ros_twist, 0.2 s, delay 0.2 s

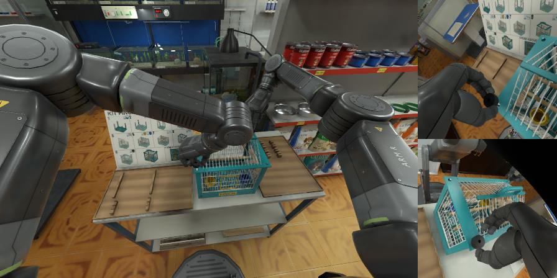R 530 -242 272, 0 0 -100, -66 75 0, 34, tips 15 23 125, 23 71 126, 7 72 125, -10 40 66, -21 39 60. L 358 8 260, 0 0 -100, -42 -91 0, 19, tips 15 -30 125, 23 -64 125, 7 -64 125, -10 -43 56, -22 -42 51. Base. Head -5 43. Camera 76 -9 628, 73 -6 -68, -9 -100 0

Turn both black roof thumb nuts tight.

right_twist: {linear: {x: -0.002, y: 0.003, z: -0.032}, angular: {x: 0.00, y: 0.00, z: 0.00}}
right_gripper: {position: 0.023}
right_thumb: {thumb_x: -0.001, thumb_y: 0.034, thumb_z: 0.000}
right_index: {index_x: 0.000, index_y: -0.033, index_z: 0.000}
right_middle: {middle_x: 0.000, middle_y: -0.023, middle_z: 0.000}
right_ring: {ring_x: 0.000, ring_y: 0.000, ring_z: 0.000}
right_little: {little_x: 0.000, little_y: 0.000, little_z: 0.000}
left_twist: {linear: {x: 0.003, y: -0.001, z: -0.017}, angular: {x: 0.00, y: 0.00, z: 0.00}}
left_gripper: {position: 0.003}
left_thumb: {thumb_x: 0.000, thumb_y: 0.000, thumb_z: 0.000}
left_index: {index_x: 0.000, index_y: 0.000, index_z: 0.000}
left_middle: {middle_x: 0.000, middle_y: 0.000, middle_z: 0.000}
left_ring: {ring_x: 0.000, ring_y: 0.000, ring_z: 0.000}
left_little: {little_x: 0.000, little_y: 0.000, little_z: 0.000}
cmd_vel: {linear: {x: 0.000, y: 0.000}, angular: {z: 0.00}}
head: {pan: 0.00, tilt: 0.00}
